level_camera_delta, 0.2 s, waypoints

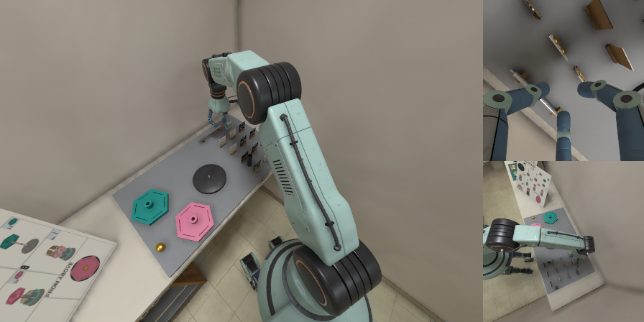R -95 521 603, 0 100 0, -31 0 -95, 39, tips 0 -28 147, 24 14 146, -24 14 146. Base. Camera 1498, 0 81 59, 100 0 0

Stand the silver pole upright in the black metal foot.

R456520526501491501501t500500500i500500500m500500500 B500500500
